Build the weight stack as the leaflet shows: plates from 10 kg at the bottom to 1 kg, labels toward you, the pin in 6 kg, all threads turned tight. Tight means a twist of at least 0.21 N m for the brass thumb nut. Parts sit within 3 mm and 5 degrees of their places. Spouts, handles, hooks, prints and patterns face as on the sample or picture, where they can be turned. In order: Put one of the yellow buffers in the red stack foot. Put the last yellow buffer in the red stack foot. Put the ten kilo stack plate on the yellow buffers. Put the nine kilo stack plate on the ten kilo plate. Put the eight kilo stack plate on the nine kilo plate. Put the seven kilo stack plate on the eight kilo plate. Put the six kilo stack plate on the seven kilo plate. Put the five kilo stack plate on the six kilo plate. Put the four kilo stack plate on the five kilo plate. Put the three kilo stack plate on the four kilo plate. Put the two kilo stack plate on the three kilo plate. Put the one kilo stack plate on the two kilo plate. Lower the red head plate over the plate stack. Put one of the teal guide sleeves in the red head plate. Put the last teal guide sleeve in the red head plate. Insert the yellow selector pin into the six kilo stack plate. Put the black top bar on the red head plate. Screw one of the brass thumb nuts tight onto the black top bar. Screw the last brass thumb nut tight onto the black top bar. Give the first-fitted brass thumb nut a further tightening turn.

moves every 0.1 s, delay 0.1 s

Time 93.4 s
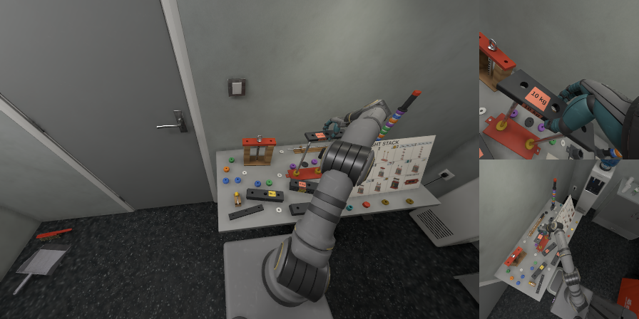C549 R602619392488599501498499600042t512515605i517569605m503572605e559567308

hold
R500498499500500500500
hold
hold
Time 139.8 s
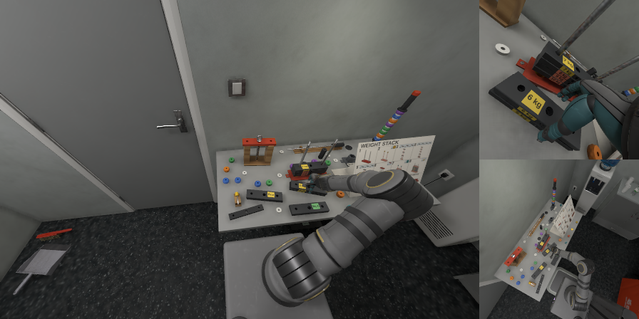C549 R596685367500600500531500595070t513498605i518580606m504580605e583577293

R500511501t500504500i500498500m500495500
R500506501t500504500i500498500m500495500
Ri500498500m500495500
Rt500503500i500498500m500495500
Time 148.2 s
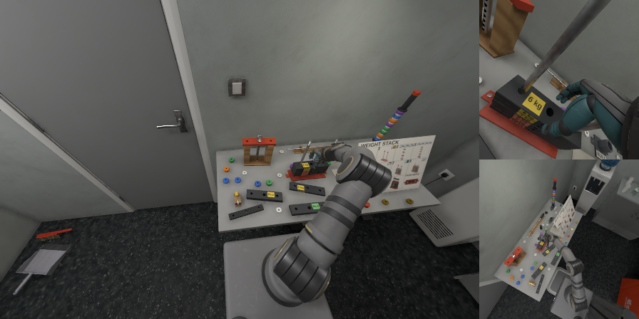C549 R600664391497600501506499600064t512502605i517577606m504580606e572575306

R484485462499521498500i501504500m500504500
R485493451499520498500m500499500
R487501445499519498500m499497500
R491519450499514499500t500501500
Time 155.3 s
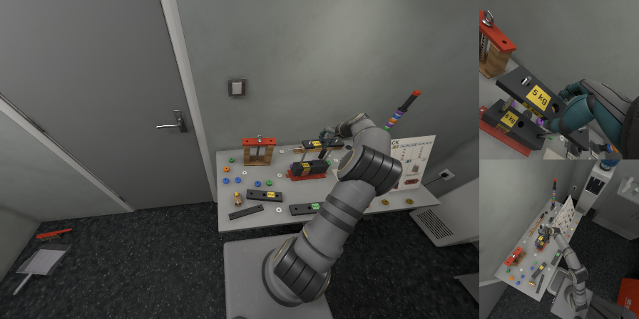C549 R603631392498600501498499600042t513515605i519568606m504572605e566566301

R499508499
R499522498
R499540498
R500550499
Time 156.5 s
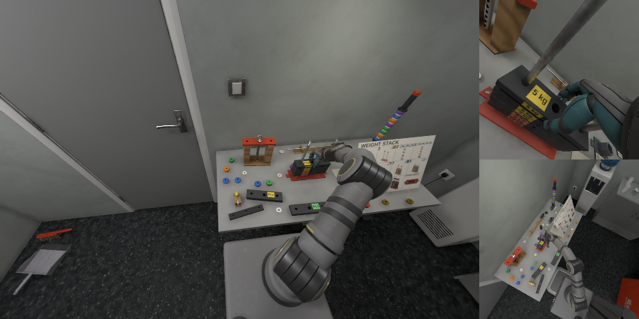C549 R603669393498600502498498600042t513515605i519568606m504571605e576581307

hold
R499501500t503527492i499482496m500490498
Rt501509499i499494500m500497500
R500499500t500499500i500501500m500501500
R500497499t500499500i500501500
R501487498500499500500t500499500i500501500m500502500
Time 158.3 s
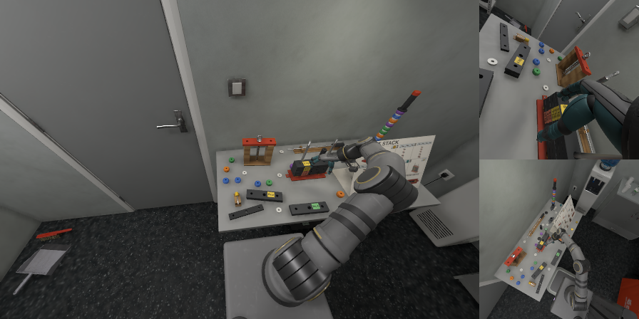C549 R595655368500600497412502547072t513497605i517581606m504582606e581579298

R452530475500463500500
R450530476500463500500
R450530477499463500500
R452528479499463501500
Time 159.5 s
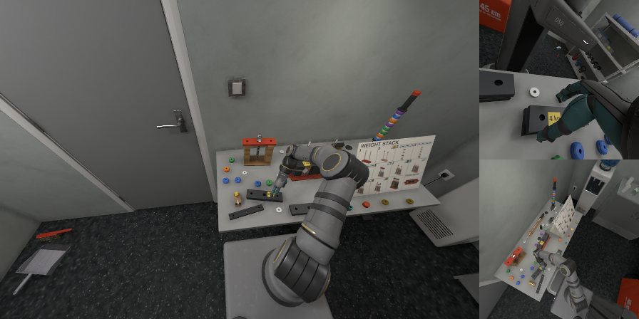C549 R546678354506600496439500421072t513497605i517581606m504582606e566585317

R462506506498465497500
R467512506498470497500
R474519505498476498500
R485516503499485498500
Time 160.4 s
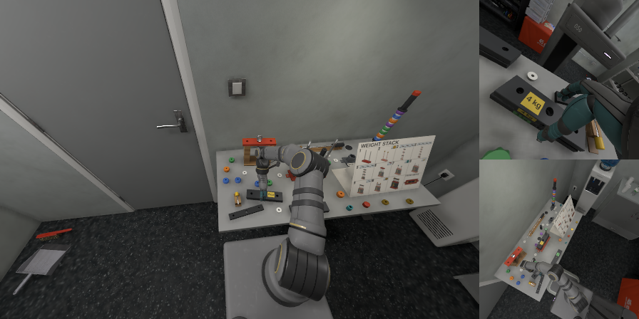C549 R533685357512599497480499402072t513497605i517581606m504582606e552592326

hold
R501500501
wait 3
R501506500t500502500i500499500m500498500
R501512500500500501500t500504500i500497500m500496500
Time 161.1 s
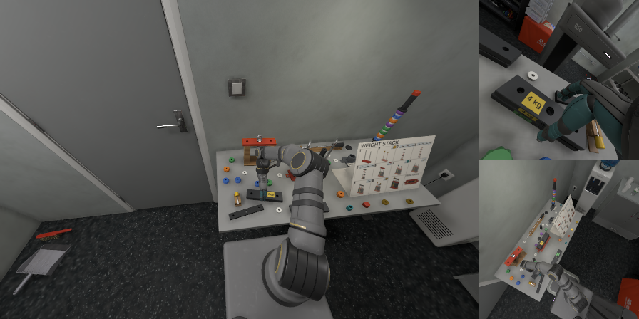C549 R533685357512599497480499402072t513497605i517581606m504582606e552592326

R501514500
R500511500t500503500i500498500m500496500
R500506500t500503500i500498500m500496500
R500502500t500503500i500498500m500496500
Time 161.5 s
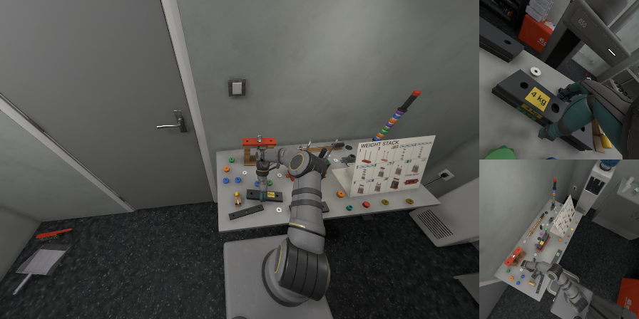C549 R533690357511599497480499402063t513502605i517577606m504576606e552596327

Rt500503500i500498500m500495500
Rt500503500i500497500m500495500
Rt499503500m500500499
Rt499503500
Rt500503500i500498500
Rt500503499i500498499
Rt500503500i500498500
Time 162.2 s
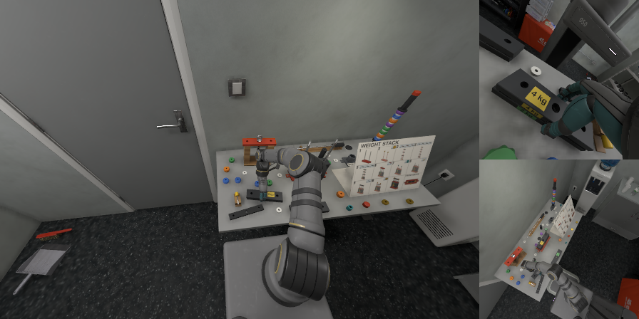C549 R533690357511599497480499402052t513508604i517572605m504575605e552596327

Rt500504500i500496500
Rt500505500i500495500
Ri500501500
Rt500504500
Rt500505500i500496500m500498501
Rt501518497i500486499m500493500
Rt503530491i500477496m500488499
R500498500t503533489i500477495m500488498
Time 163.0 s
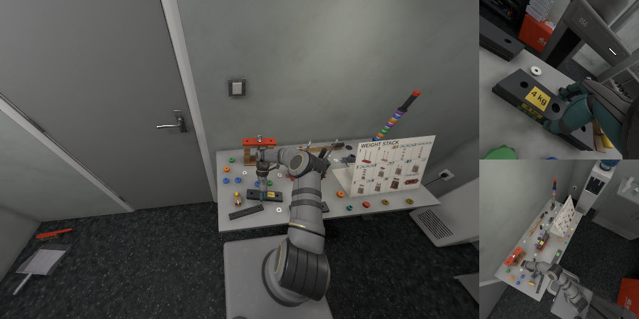C549 R533690357511599497480499402043t513515604i518569605m504572605e552596327

R500495500t503534488i499475495m500487498
R500490500i499475494m500486497
R500484500500501500500
R502473500500504500500
R505461500500508500500
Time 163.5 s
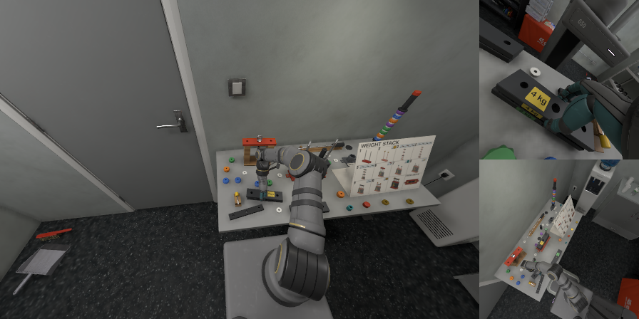C549 R533688357511599497479499402042t512515605i517568605m504571605e552594326

R511453501500518500500
R516449502500528500500
R520449503500534500500
R521449504499536500500
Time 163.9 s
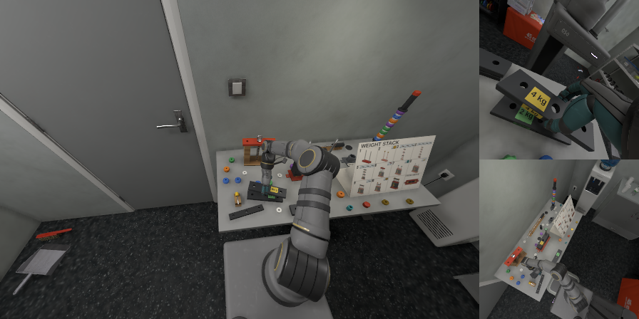C549 R536674357510599495461500408042t512515605i517568605m504571605e556585321

R522449504499536500500
R522450504499536500500
R523450504500536500500
R524451505500536500500
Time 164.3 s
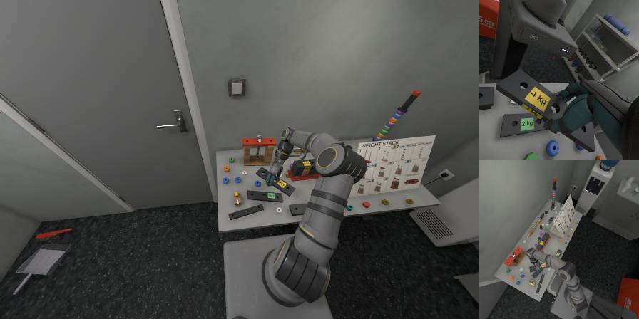C549 R544654358507599490420499439042t512515605i517568605m504571605e564573310

R525452506500536500500
R526453507500536500500
R527454509500536500500
R528454510500536500500
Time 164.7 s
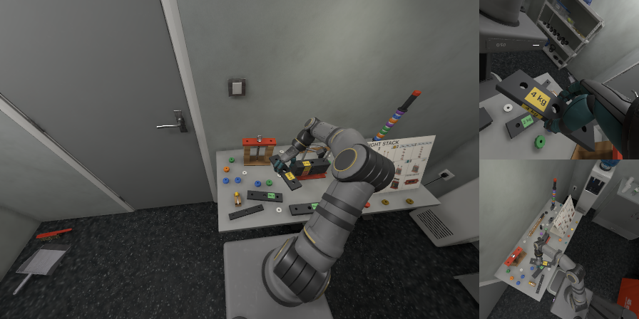C549 R552639360502599489403500475042t512515605i517568605m504571605e565566303

R530455511500536501500
R530456511500536501500
R532460513500536501500
R533465515500536500500
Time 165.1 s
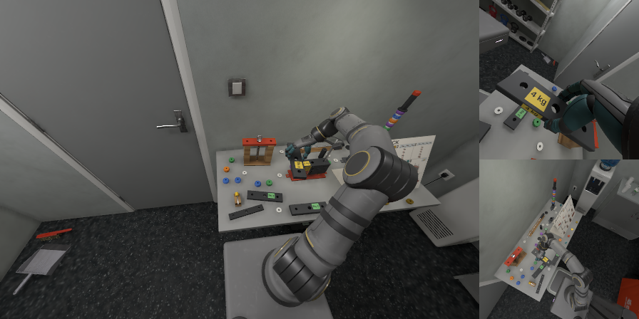C549 R563624364496599489402499521042t512515605i517568605m504571605e565561295

R534471518500536500500
R535476521500536500500
R537483524500537500500
R538489526500537500500
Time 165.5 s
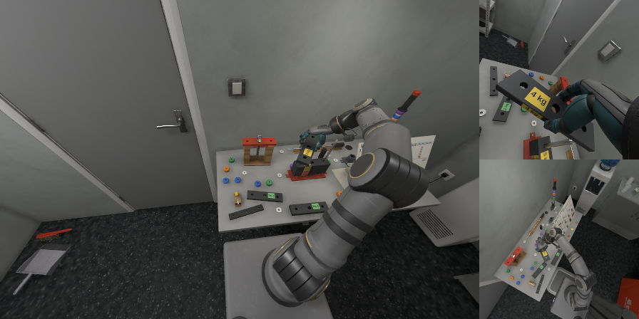C549 R575614370492599491422499562042t512515605i517568605m504571605e565559292

R539495529501536500500
R539500531501536500500
R540505534501536500500
R539509533500535500500
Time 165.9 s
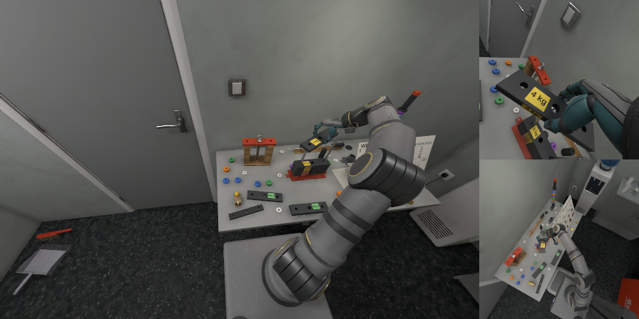C549 R589612381488599496457499590042t512515605i517568605m504571605e566561294

R532512528500528499500
R523513520501520499500
R512512512501512499500
R506510505
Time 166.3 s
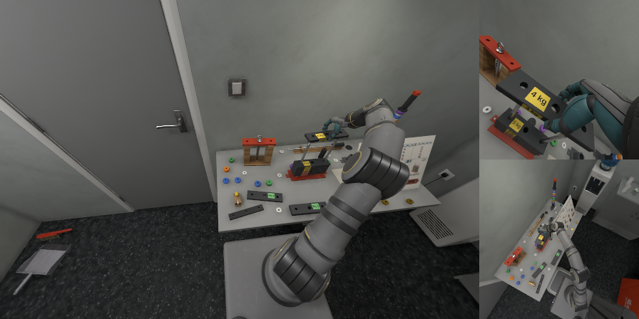C549 R602618391487599501495499600042t512515605i517568605m504571605e568567300

R501505502500502499500
R500500500
hold
hold
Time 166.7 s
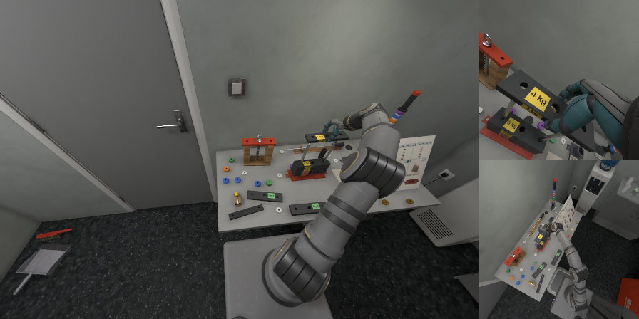C549 R603621392488599501499499600042t512515605i517568605m504571605e568567301

Rt505534488i500476495m500487498
hold
R499496499
hold
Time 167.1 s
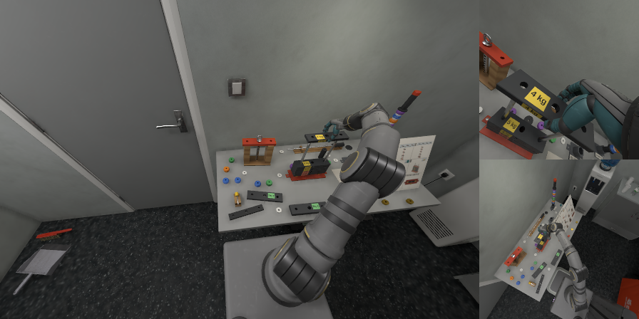C549 R603621392488599501499499600042t513515605i517568605m503571605e568567301

hold
R499496499
hold
Rt502534488
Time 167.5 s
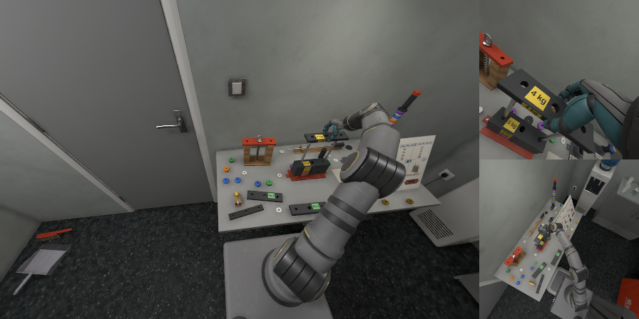C549 R603620392488599501498499600042t514515605i517568605m503571605e568567301

hold
R499500499500499501500
R499505500500498501500
R500511500500497502500
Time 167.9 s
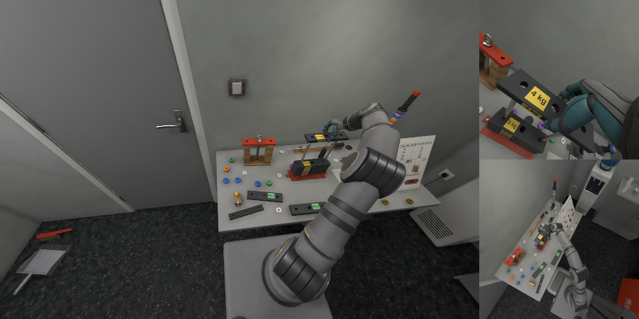C549 R603621392488599501498499600042t513515605i517568605m503571605e568567301

R500514500
R500516499
R499516499
R499512499
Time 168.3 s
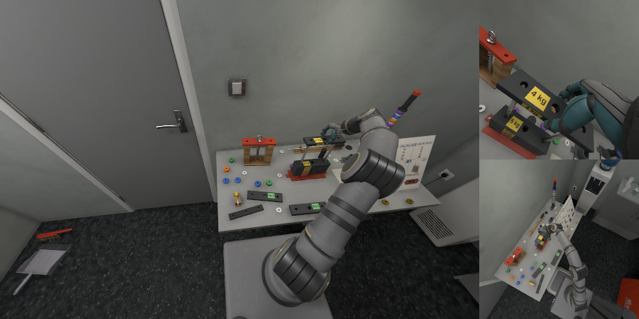C549 R603627392486599501496499600042t513515605i517568605m503571605e570569301

hold
hold
hold
R500507499499500499500
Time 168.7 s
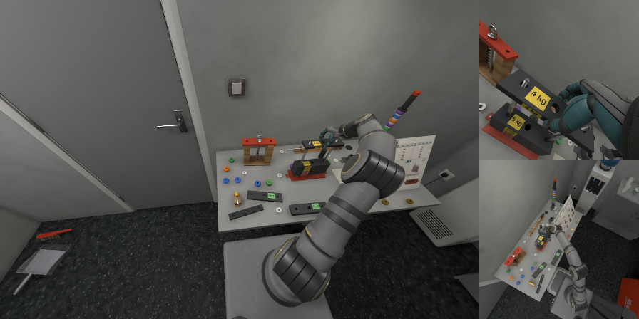C549 R602631392486599501496499600042t513515605i517568605m503571605e571570302

R500520499
R500537499t502534488
R500546499
R499552499
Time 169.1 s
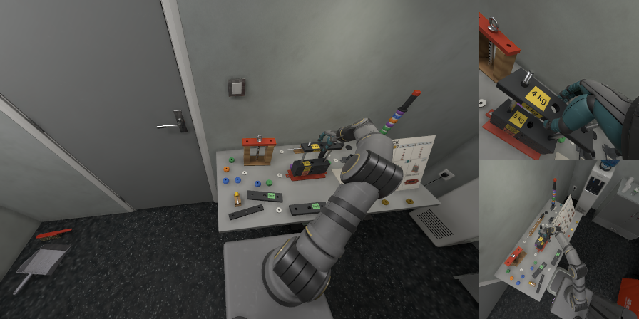C549 R603640392487599500496500600042t513515605i517568605m503571605e573573303

R499552499
R500548501
R500538501
R500526501
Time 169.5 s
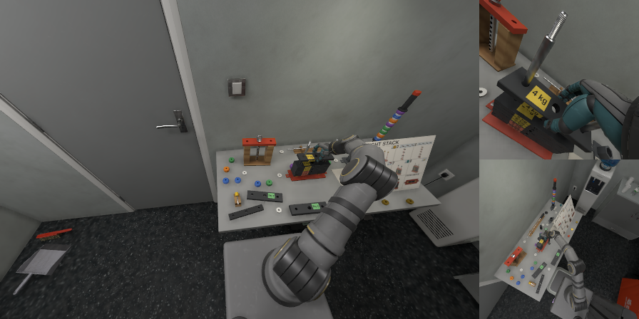C549 R603659393487599500496500600042t513515605i517568605m503571605e577581306

R500517501
R499506500
hold
R499500500
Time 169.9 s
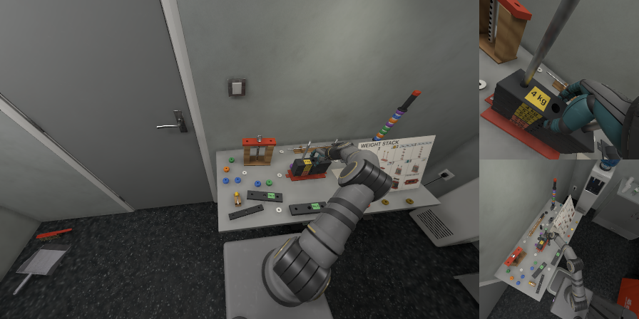C549 R603665393487599500496499600043t513515605i517568605m503571605e578584307

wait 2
R499502500t500518496i500488499m500494499
R499501500t500499500i500499500m500499500
R500500499500500500500i500501500m500501500
R500497499t500499500i500501500m500502500
R501487497t500499500i500502500m500502500
R500474495500502500500t500498500i500502500m500502500
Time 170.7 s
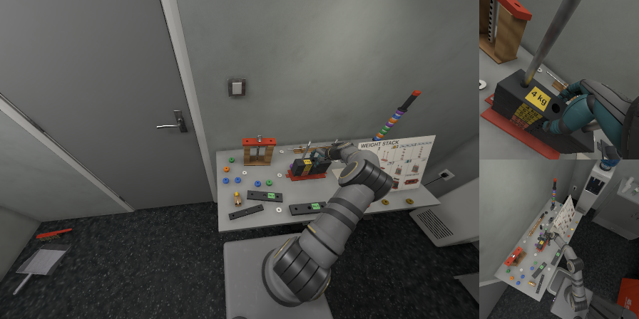C549 R603664393487599500496499600049t513512605i517572605m503574605e577583306

R496460486500508499500t500489500i500507500m500508500
R490452476499515499500t500485500i501512500m500513500
R485447469499519498500i501509500m500510500
R483446465499522499500t500494500i501503500m500503500
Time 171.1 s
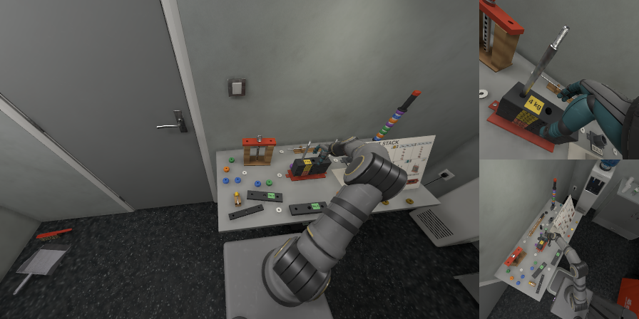C549 R600648386489599502511500599073t513499605i517583606m503585606e570567299

R483446464499522499500i500498500m500498500
R483447464498523499500m500496500
R483447465498523499500
R483447465498524499500
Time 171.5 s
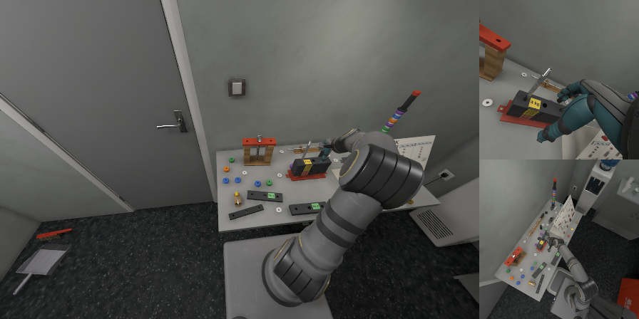C549 R595631374491600503535500594072t512497605i518581606m503583606e556554290

R484451463497527499500
R486457461497530499500
R491471463498534499500
R496486466498536499500
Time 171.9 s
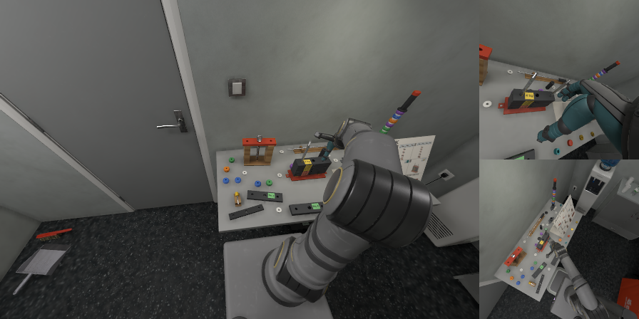C549 R588614359493600504569502573072t512497605i517581606m503582606e538545271

R501501469498537499500
R504512472498537499500
R507521475499537499500
R508528477499537499500
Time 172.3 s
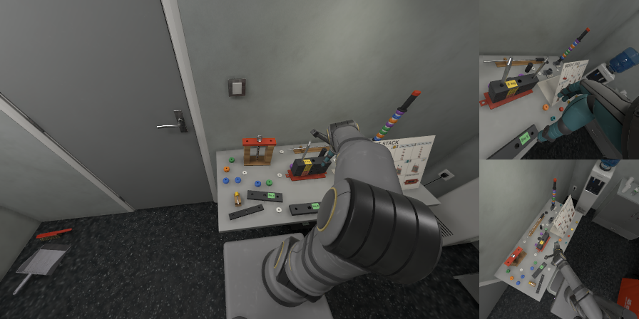C549 R589615349496600505592502540072t512497605i517581606m503582606e535545267

R509533479499537500500
R508535481499537500500
R507537484499537500500
R505539486498537499500
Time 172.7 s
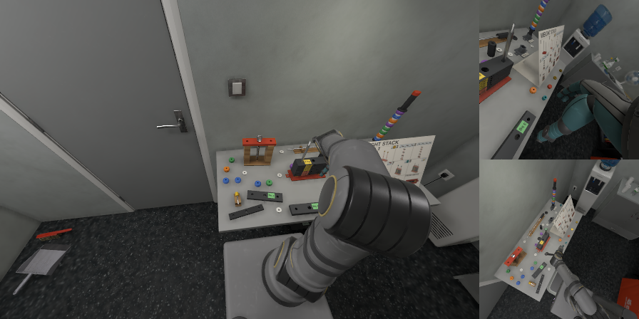C549 R592627342498600505600502495072t512497605i517581606m503582606e537545272

R503540489498537500500
R501541490498537500500
R500542493498537500500e523518540
R498542495498537501500e524522541
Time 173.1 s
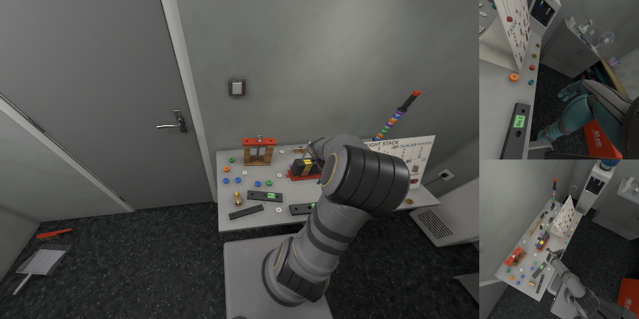C549 R593642337500600503587502450072t512497605i517581606m503582606e544549285

R496543498498537502500e524526540
R494544499498537502500
R493545501498537502500
R492546503498536503500
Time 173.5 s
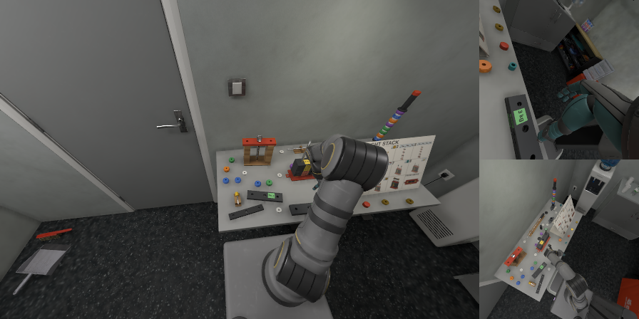C549 R591660336499600501550501413072t512497605i517581606m503582606e555561303

R492546503498536503500
R492547503499535503500
R494546502500529503500
R495542502500520502500e518533514
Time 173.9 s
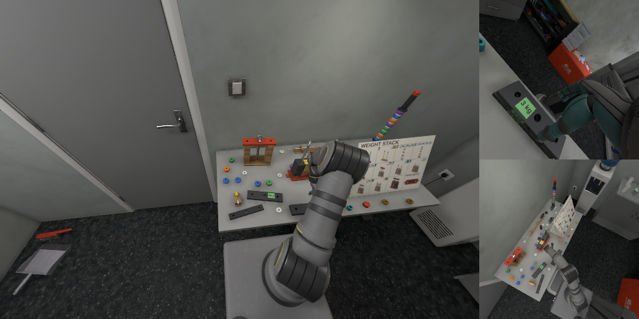C549 R588677337495600500508500400072t512497605i517581606m503582606e562575313

R497528501500510501500e512522508
hold
R500503500501501500500
R500500500
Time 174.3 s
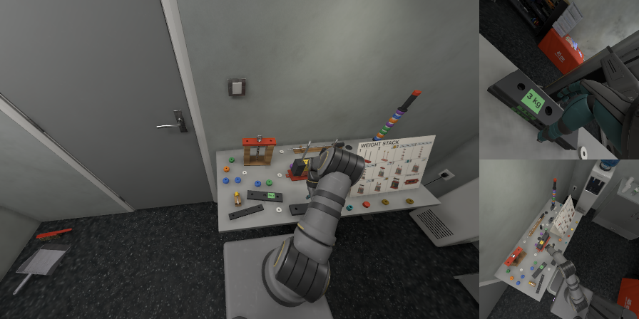C549 R587684337494600500499500400072t512497605i517581606m503582606e565580315

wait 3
R500500501
R501500501
hold
hold
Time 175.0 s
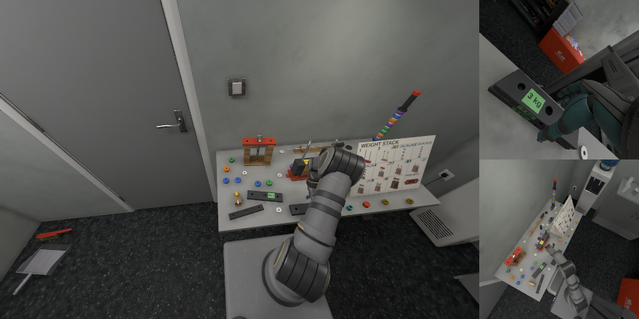C549 R587684338494600501499501400072t512497605i517581606m503582606e565580315

hold
R500506501t500501500i500498500m500498500
R500513501t500503500i500496500m500496500
R500514500m500496500
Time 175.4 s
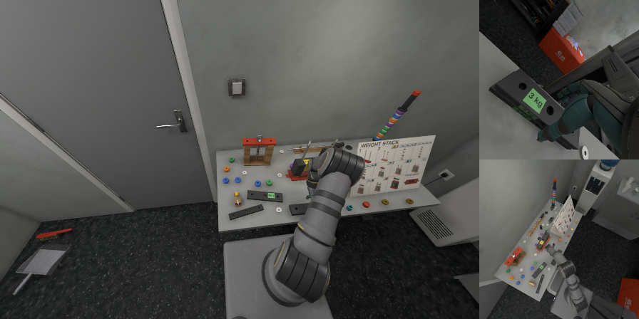C549 R587686338494600501499501400070t512498605i517579606m503581606e565581315

R500511500t500503500i500496500m500495500
Ri500496500m500495500
Rt500503500i500496500m500495500
Ri500496500m500495500
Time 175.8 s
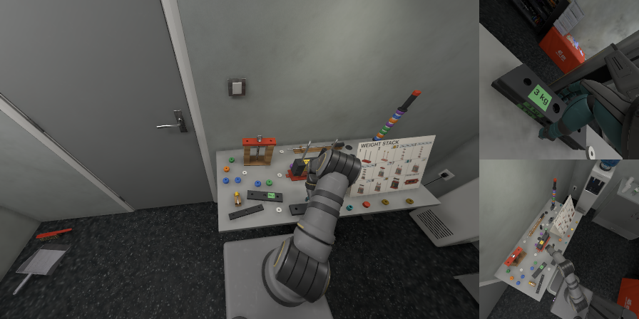C549 R587689338494600501499501400061t513501605i517574606m503575606e565584317

Ri500496500m500500499
Rt500502500i500496500m500501500
Ri500496500m500501500
Rt500502500i500501500
Rt500502500
hold
Rt500502500
R500500500
Rt500502500
Rt500502500
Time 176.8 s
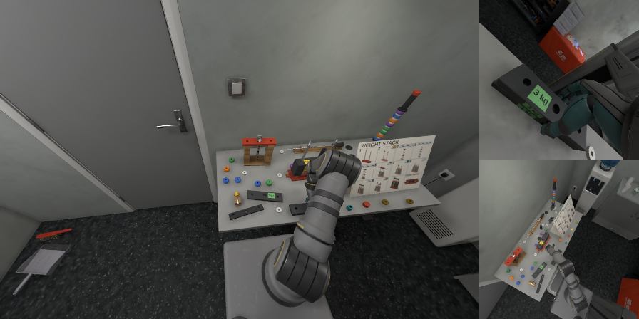C549 R587689338494600501499501400053t513508605i517572606m503574605e565584317

hold
Rt500502500
hold
Rt500503500
R500499500
R500497500
R500493500t500503500
R500489500
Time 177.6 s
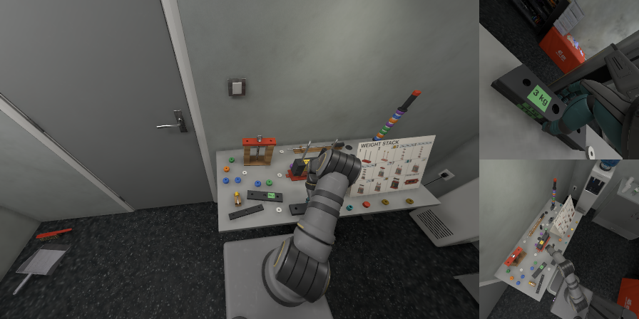C549 R587689338494600501499501400050t513511605i517572606m503574605e565583316

R500481500499498500500t500499500
R501472499499494500500t501511498i500492499m500495499
R502463498500486500500t502525494i500482498m500490499
R503459496500476500500t503534488i500476495m500486497
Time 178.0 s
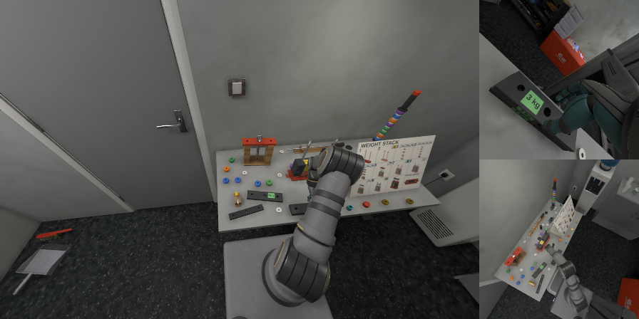C549 R587679337494600500507500400033t514521603i517564605m503570605e563576314

R503456495500468500500t499496501i500500501m500498500e484463478
R504456495499464500500t498490504i500503502m500497501
R505455495499463500500t498490506i500502502m500498502
R505455496499463500500i500496500
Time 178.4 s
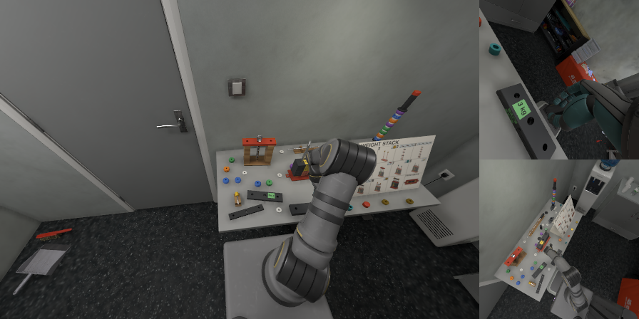C549 R589666336495600498542501409024t513525603i518559605m503564605e558566308

R505454498500463500500t500503500i500495500m500495500
R504454499500463500500t500505500i500495500m500495500
R504453500500463500500t500505500i500495500m500495500
R505453500499464499500i500495500m500495500
